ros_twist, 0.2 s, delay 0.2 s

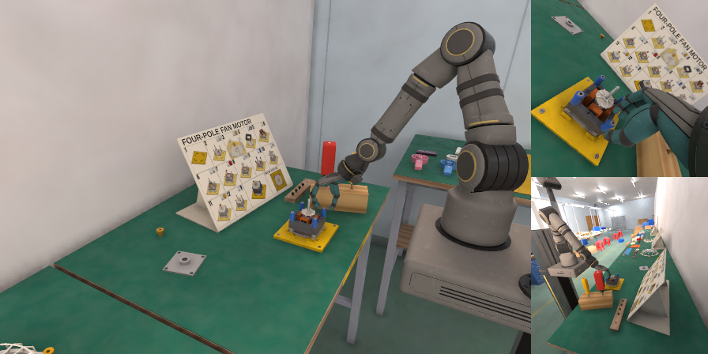R 430 -74 87, 1 6 -100, 100 0 1, 30, tips 12 19 104, 20 61 105, 5 61 105. Base. Camera 144 818 577, 44 -81 -40, -88 -48 1

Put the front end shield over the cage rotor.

twist: {linear: {x: 0.000, y: -0.001, z: 0.095}, angular: {x: 0.00, y: 0.00, z: 0.00}}
gripper: {position: 0.041}
thumb: {thumb_x: 0.000, thumb_y: 0.000, thumb_z: 0.000}
index: {index_x: 0.000, index_y: 0.000, index_z: 0.000}
middle: {middle_x: 0.000, middle_y: 0.005, middle_z: 0.000}
cmd_vel: {linear: {x: 0.000, y: 0.000}, angular: {z: 0.00}}
